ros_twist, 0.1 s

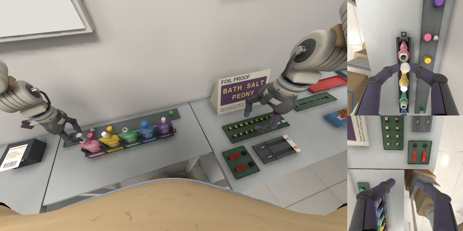R 308 -277 300, 0 0 -100, -96 -26 0, 41, tips 0 -29 146, 0 28 147. L 301 405 192, 1 1 -100, 94 33 2, 18, tips 0 18 146, 0 -17 147. Base. Head 0 55. Camera 88 0 644, 57 0 -82, 0 -100 0

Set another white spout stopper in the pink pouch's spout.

right_twist: {linear: {x: 0.000, y: 0.000, z: 0.000}, angular: {x: 0.00, y: 0.00, z: 0.00}}
right_gripper: {position: 0.041}
right_thumb: {thumb_x: 0.000, thumb_y: 0.000, thumb_z: 0.000}
right_index: {index_x: 0.000, index_y: 0.000, index_z: 0.000}
left_twist: {linear: {x: 0.000, y: 0.000, z: 0.000}, angular: {x: 0.00, y: 0.00, z: 0.00}}
left_gripper: {position: 0.003}
left_thumb: {thumb_x: 0.000, thumb_y: 0.000, thumb_z: 0.000}
left_index: {index_x: 0.000, index_y: 0.000, index_z: 0.000}
cmd_vel: {linear: {x: 0.000, y: 0.000}, angular: {z: 0.00}}
head: {pan: 0.00, tilt: 0.00}
